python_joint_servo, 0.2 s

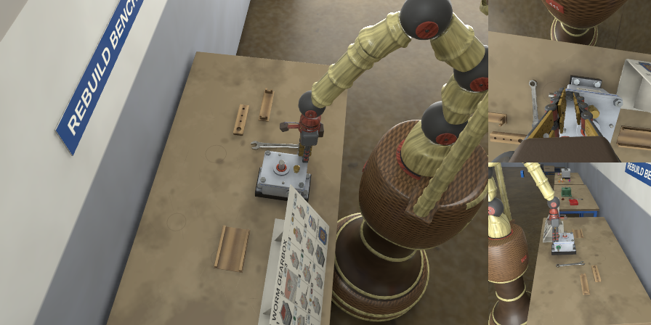R joints -24 -2 40 115 1 27 171, 384 159 151, -1 0 -100, -54 84 0, 16. Torso joints 326. Base. Camera 62 962 1465, 32 -43 -85, -84 -54 -4
arm.servo_j([-0.417, -0.034, 0.703, 2.005, 0.009, 0.471, 2.977])
arm.gripper.move(0.016)
torso.move(0.326)
base.move(0.000, 0.000, 0.000)

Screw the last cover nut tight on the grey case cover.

arm.servo_j([-0.417, -0.035, 0.704, 2.004, 0.002, 0.465, 2.982])
arm.gripper.move(0.026)
